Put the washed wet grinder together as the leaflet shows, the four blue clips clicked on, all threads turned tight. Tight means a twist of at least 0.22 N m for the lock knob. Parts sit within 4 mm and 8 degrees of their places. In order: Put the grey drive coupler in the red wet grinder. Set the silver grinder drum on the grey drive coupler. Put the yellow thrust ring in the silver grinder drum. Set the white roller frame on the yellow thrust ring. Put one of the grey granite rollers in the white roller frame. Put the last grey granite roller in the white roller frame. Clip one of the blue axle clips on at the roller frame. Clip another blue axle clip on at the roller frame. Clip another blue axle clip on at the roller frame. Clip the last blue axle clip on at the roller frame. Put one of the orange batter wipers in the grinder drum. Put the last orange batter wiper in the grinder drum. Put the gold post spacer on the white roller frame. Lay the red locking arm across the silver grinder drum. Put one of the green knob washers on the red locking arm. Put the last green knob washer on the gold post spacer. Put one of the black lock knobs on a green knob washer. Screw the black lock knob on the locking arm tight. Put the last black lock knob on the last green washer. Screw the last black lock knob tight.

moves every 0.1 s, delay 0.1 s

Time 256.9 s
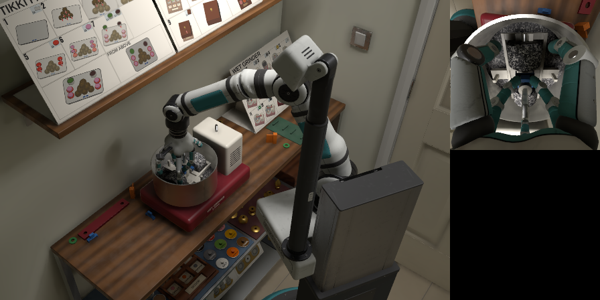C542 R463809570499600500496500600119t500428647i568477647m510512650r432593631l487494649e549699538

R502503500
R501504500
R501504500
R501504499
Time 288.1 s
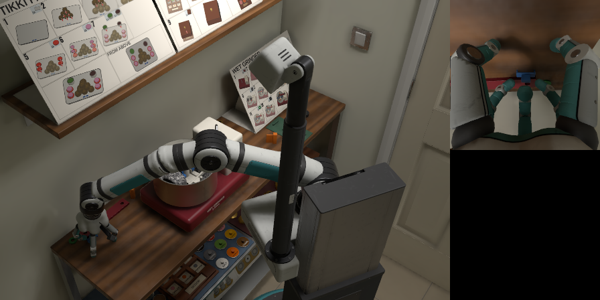C542 R388850527481597517403479510066t500427647i571477646m516523646r512483593l473491647e493744519

Ri499501501
hold
Ri499502501
Ri499502501
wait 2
Rm496494501l507502501
Ri500500499
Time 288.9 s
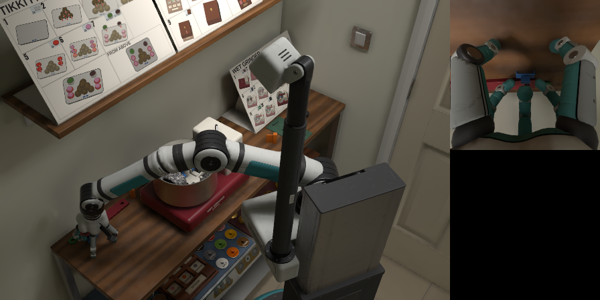C542 R388850527481597517403479510066t500427647i570478647m516523646r512483593l473491647e492745519

Ri500499499
Rm496494500l507502500
Ri500498499m496494500l507502500
Rm496494500l507502500
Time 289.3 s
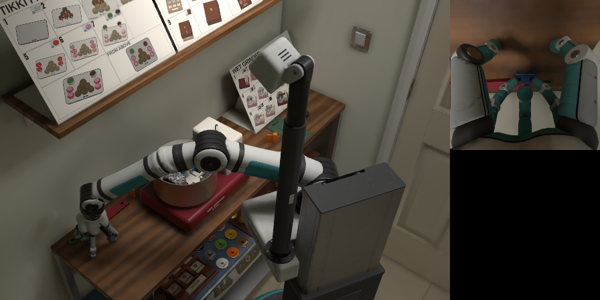C542 R388850527481597517403479510060t500427647i570477646m512516648r512483593l481494648e492745519

Ri501498500m495494499l508503499
Ri501500501m495493498l509503498
Ri500501501m494492497l510504496
Rm493492496l511505495
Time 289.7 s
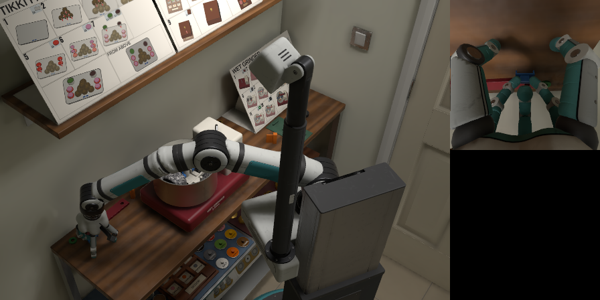C542 R388850527481597517403479510057t500427647i571476646m510512649r512483593l486494649e492744519

Rl510505495
hold
R501498500
R501490500
R502479500500499500500
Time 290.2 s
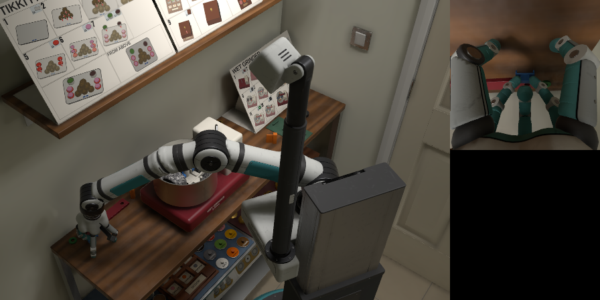C542 R388850527481597517403479510057t500427647i570477647m510512649r512483593l486494649e492744519

R504467501500497500500
R507461503500495500500
R515457507500490500500
R524456510500485500500
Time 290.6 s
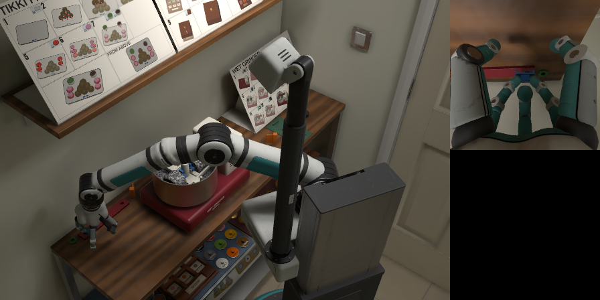C542 R389837528480597517402479506057t500427647i570477647m510512649r512483593l487494649e496736520

R530456513500481500500
R533459515500477500500
R535463516500474500500
R536465516500472499500
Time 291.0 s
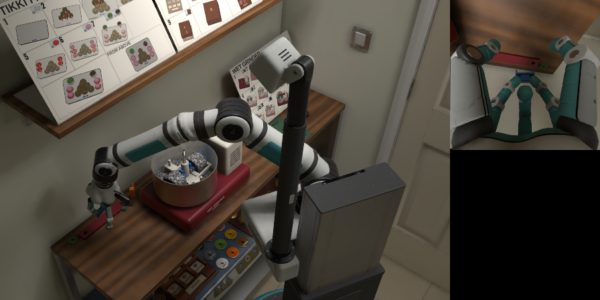C542 R401819533476596510405478478057t500427647i570477647m510512649r512483593l487494649e510717524

R535468516500471499500
R535470516500470499500
R535472515500469499500
R535474515500469500500
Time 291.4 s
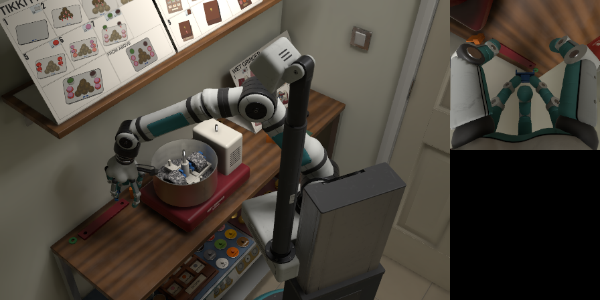C542 R416805540474596499423479439057t500427647i570477647m510512649r512483593l487494649e526704528

R535475516500470500500
R537475517500470499500
R540477518500470499500
R542479519500471499500
